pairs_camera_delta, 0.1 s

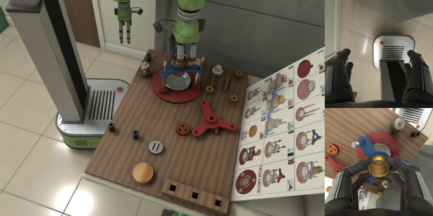R 56 -157 769, -7 58 81, -22 -80 55, 27, tips 19 -21 145, 18 22 145, -18 23 146, -18 -22 146. L -194 -407 1299, -6 58 81, 2 81 -58, 126, tips 18 74 147, 18 -74 147, -18 -74 147, -18 74 147. Base. Camera 1526, 6 -58 -81

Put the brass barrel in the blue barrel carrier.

R: position x=-1 y=+1 z=+0 grip=-15 thumb thumb_x=-1 thumb_y=+10 thumb_z=-3 index index_x=+1 index_y=-14 index_z=-5 middle middle_x=+1 middle_y=-17 middle_z=-6 ring ring_x=+1 ring_y=+16 ring_z=-6 | L: position x=+0 y=+0 z=+0 | base forward=+0 left=+0 turn_left=+0.0
